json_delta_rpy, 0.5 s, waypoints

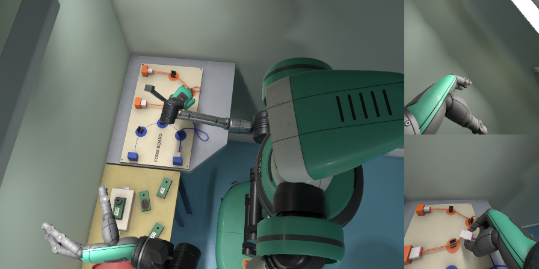R 406 -349 100, 32 -22 -92, -57 -82 0, 8, tips 15 30 125, 16 62 126, 7 45 63, -10 43 56, -22 42 51. L 461 217 702, 65 -76 2, -76 -65 0, 96, tips 15 12 123, 21 -106 124, 4 -106 125, -13 -107 122, -28 -104 102. Base. Camera 181 371 1440, 8 -40 -91, -99 -9 -4

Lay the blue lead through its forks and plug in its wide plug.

{"right": {"position": {"x": 45.5, "y": 38.8, "z": -15.4}, "rotation": {"roll": 0.2, "pitch": -0.3, "yaw": 21.7}, "grip": 0.00, "thumb": {"thumb_x": 1.7, "thumb_y": 20.9, "thumb_z": -7.0}, "index": {"index_x": 3.5, "index_y": -21.0, "index_z": -8.0}, "middle": {"middle_x": 0.0, "middle_y": 0.0, "middle_z": -0.1}, "ring": {"ring_x": -0.2, "ring_y": 0.3, "ring_z": -0.1}, "little": {"little_x": 0.4, "little_y": 0.0, "little_z": 0.0}}, "left": {"position": {"x": 0.0, "y": 0.2, "z": -0.1}}}
